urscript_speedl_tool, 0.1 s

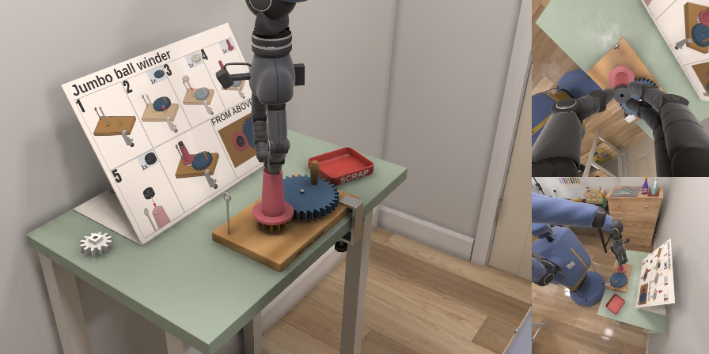R 4 489 889, 0 100 -1, -14 1 99, 19, tips 0 -21 177, 15 21 178, -15 20 178. Base. Camera 651, -1 51 86, 100 1 0

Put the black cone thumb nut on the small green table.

speedl(in_tool([-0.006, -0.003, -0.005, 0.01, -0.03, -1.59]), a=5)
rq_move(248)
set_thumb([0.000, 0.000, 0.000])
set_index([0.000, 0.000, 0.000])
set_middle([0.000, 0.000, 0.000])
set_base([0.000, 0.000, 0.00])
